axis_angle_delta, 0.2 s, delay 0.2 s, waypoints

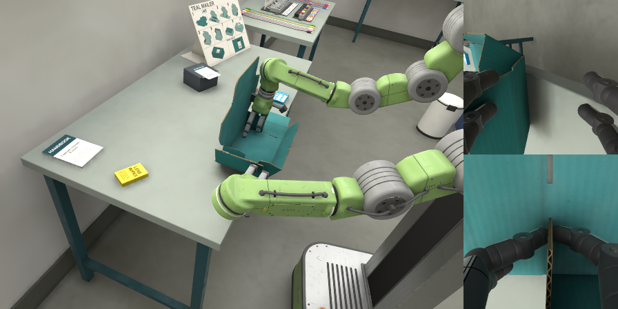R 577 -271 819, 7 -9 -99, 22 97 -7, 0, tips 18 2 140, 18 16 145, -18 74 147, -18 -38 146. L 553 122 866, -18 -74 -64, 19 62 -76, 80, tips 18 48 147, 18 -48 147, -18 -53 146, -18 48 147. Base. Camera 597 739 1506, 4 -76 -65, -98 -17 13

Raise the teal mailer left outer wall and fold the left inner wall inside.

right position: -0.6 0.1 -2.2; rotation: -0.73 0.67 -0.14 3.7; thumb: 0.0 0.8 -0.7; index: 0.0 -1.5 -0.5; middle: 0.0 -0.3 0.1; ring: 0.0 -0.1 0.0
left position: 1.4 -5.3 2.0; rotation: -0.14 0.74 0.66 6.5; gripper: 8.0; thumb: 0.0 -0.1 0.0; index: 0.0 0.0 0.0; middle: 0.0 0.3 0.0; ring: 0.0 0.0 0.0
base: 0.0 0.0 0.0
